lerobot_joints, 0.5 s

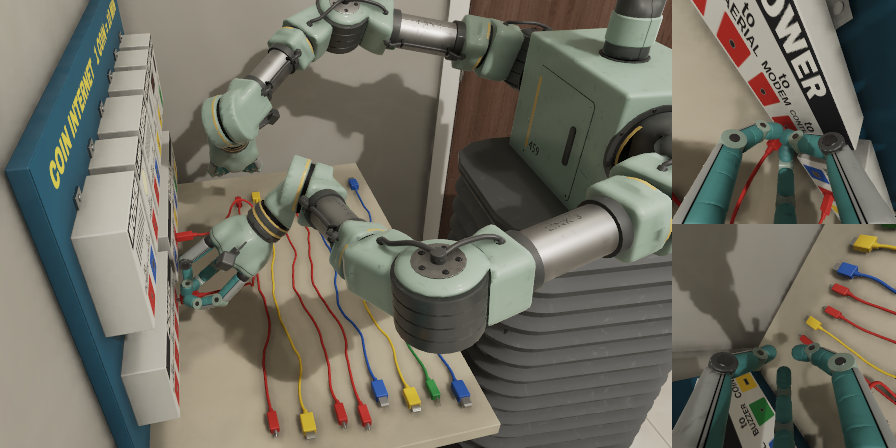R joints 105 11 -126 68 128 -122 -1, 611 -259 975, 5 -70 -71, -5 71 -71, 21, tips 0 -19 147, 16 9 146, -16 9 146. L joints 84 22 -92 95 63 -95 -66, 680 87 955, 76 8 -64, 64 6 77, 1, tips 0 2 142, 11 -3 144, -11 -3 145. Torso joints 341. Base. Camera 556 709 1504, -12 -80 -58, -99 15 0
{"right_j1.pos": 105.1, "right_j2.pos": 11.1, "right_j3.pos": -126.2, "right_j4.pos": 68.2, "right_j5.pos": 128.2, "right_j6.pos": -122.2, "right_j7.pos": -1.3, "right_grip.pos": 15, "right_thumb_x.pos": 0.0, "right_thumb_y.pos": -18.7, "right_thumb_z.pos": 146.6, "right_index_x.pos": 16.3, "right_index_y.pos": 9.4, "right_index_z.pos": 146.5, "right_middle_x.pos": -15.9, "right_middle_y.pos": 9.1, "right_middle_z.pos": 146.1, "left_j1.pos": 84.2, "left_j2.pos": 22.0, "left_j3.pos": -91.9, "left_j4.pos": 95.1, "left_j5.pos": 62.6, "left_j6.pos": -95.1, "left_j7.pos": -65.5, "left_grip.pos": 1, "left_thumb_x.pos": 0.0, "left_thumb_y.pos": 2.4, "left_thumb_z.pos": 141.6, "left_index_x.pos": 10.8, "left_index_y.pos": -3.1, "left_index_z.pos": 144.3, "left_middle_x.pos": -11.3, "left_middle_y.pos": -3.3, "left_middle_z.pos": 144.6, "t1.pos": 340.8, "forward.pos": 0.0, "left.pos": 0.0, "turn_left.pos": 0.0}

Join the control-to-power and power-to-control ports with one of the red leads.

{"right_j1.pos": 104.8, "right_j2.pos": 10.9, "right_j3.pos": -126.1, "right_j4.pos": 67.5, "right_j5.pos": 128.1, "right_j6.pos": -122.3, "right_j7.pos": -1.8, "right_grip.pos": 15, "right_thumb_x.pos": 0.0, "right_thumb_y.pos": -19.0, "right_thumb_z.pos": 146.4, "right_index_x.pos": 16.8, "right_index_y.pos": 9.7, "right_index_z.pos": 146.2, "right_middle_x.pos": -16.2, "right_middle_y.pos": 9.3, "right_middle_z.pos": 146.3, "left_j1.pos": 84.1, "left_j2.pos": 21.8, "left_j3.pos": -91.8, "left_j4.pos": 92.9, "left_j5.pos": 61.8, "left_j6.pos": -93.4, "left_j7.pos": -67.4, "left_grip.pos": 3, "left_thumb_x.pos": 0.0, "left_thumb_y.pos": -4.3, "left_thumb_z.pos": 137.5, "left_index_x.pos": -11.0, "left_index_y.pos": 5.9, "left_index_z.pos": 130.8, "left_middle_x.pos": 10.8, "left_middle_y.pos": 6.5, "left_middle_z.pos": 130.5, "t1.pos": 340.8, "forward.pos": -0.3, "left.pos": 0.0, "turn_left.pos": 0.0}
